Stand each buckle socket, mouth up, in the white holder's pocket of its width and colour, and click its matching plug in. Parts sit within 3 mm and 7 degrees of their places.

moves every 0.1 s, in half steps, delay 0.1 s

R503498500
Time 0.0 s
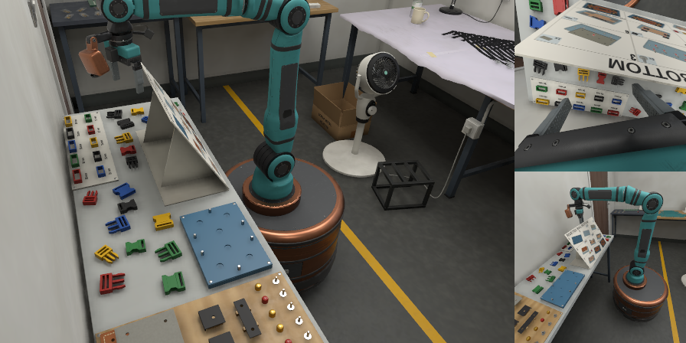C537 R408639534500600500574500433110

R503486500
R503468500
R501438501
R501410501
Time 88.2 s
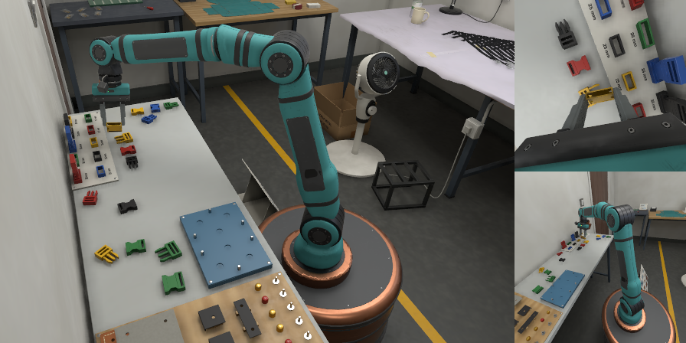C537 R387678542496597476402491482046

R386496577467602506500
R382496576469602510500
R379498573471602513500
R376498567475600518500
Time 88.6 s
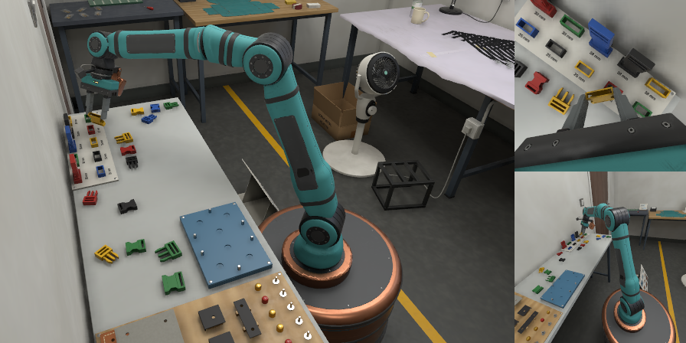C537 R369678554477591467408491538046

R378500563478596521500
R387500555482584522500
R400502545487572521500
R421504533491556517500
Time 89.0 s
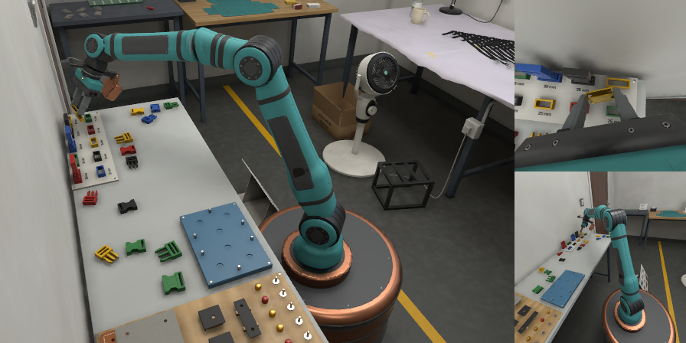C537 R350678564453585474439491579046

R441504522494542514500
R466502513
hold
hold
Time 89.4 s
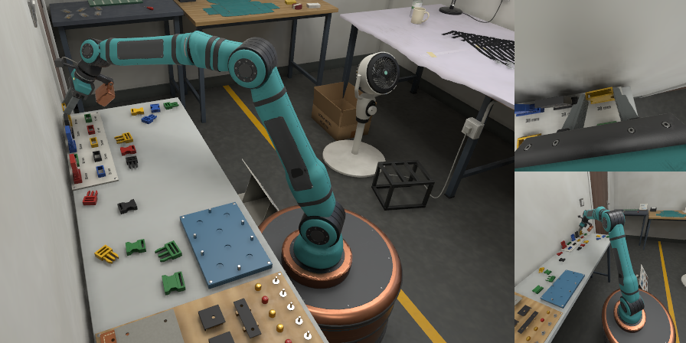C537 R340680567443580482459491591046

hold
hold
R501504499
R500510497
R497510494
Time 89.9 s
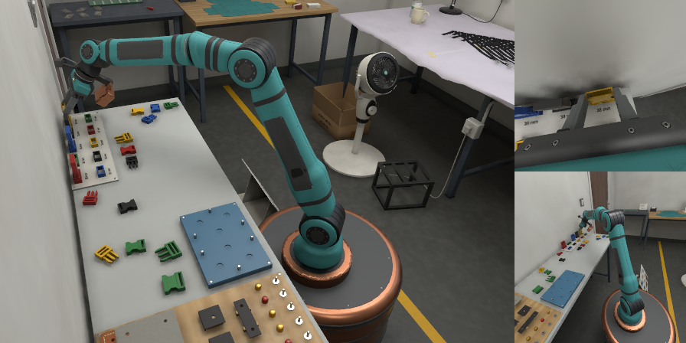C537 R340680567442580483460490591046

R497506491499500501500
R500504494494500503500
R504508499491500505500
R505516506480500511500
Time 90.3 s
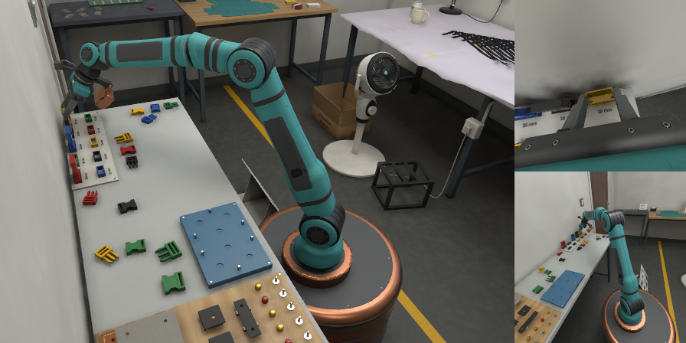C537 R339681567442579482459491591046

R507522510474500516500
R507516510477500513500
hold
hold
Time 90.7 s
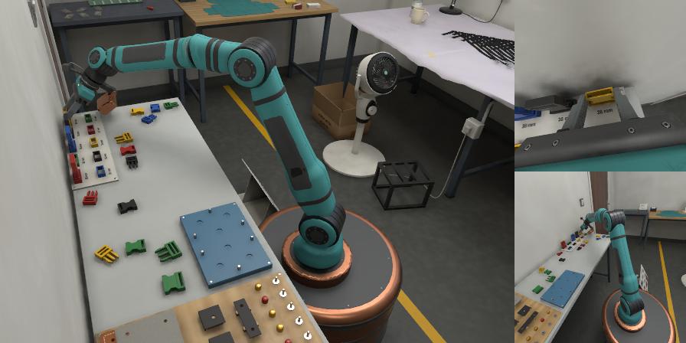C537 R340685568437573473460500592046

hold
hold
hold
R503498500500500500515
hold
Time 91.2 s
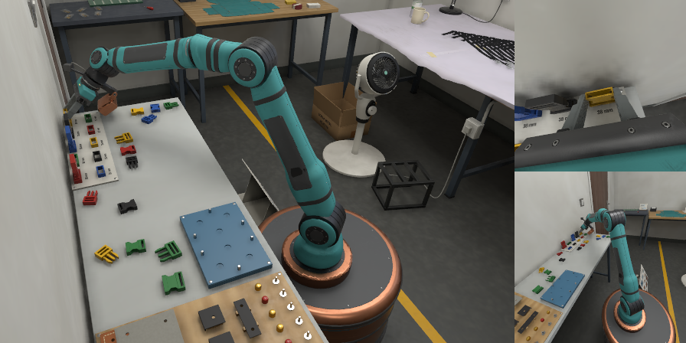C537 R340685568436572472460500592046

hold
hold
R507486502
R517470503
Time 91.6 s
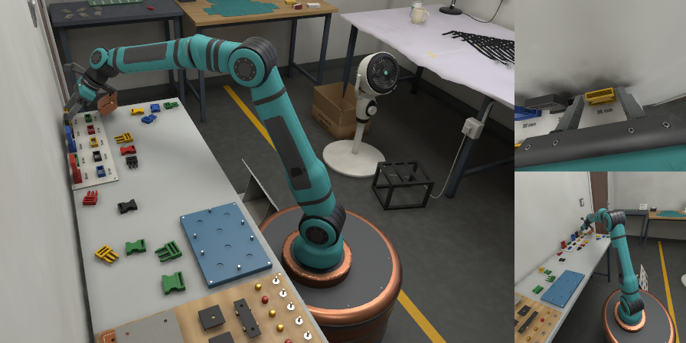C537 R340685568436572472460500592061

R544458503501500499500
R583458501502498496500
R623470494503498492500
R653482485506496489500
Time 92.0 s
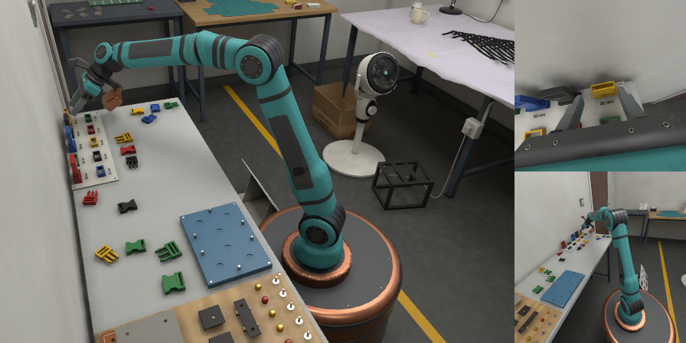C537 R347680568437573472459500591061

R666496473508496485500
R670506461509494483500
R666516448509494480500
R658524434509494480500
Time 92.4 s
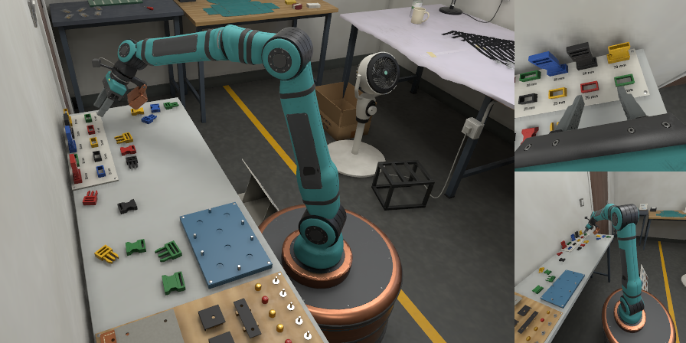C537 R372679564443578474458500591061

R637528424511494479500
R609532420509494480500
R576534426508494482500
R546534441506496486500
